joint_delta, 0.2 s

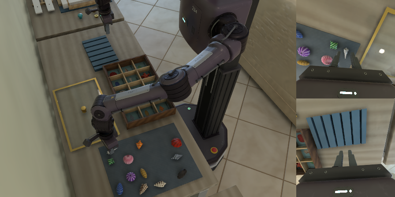R joints 100 80 -113 103 -77 -1 -67, 410 -424 132, 0 0 -100, 0 -100 0, 16. L joints 84 23 -115 48 -66 13 -47, 612 252 47, 0 0 -100, 23 -97 0, 32. Torso joints 797. Base. Camera 687 898 1198, -23 -57 -79, -93 37 0

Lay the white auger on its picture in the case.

R500500500500500500500500 L477484495469519503494502 B500500500
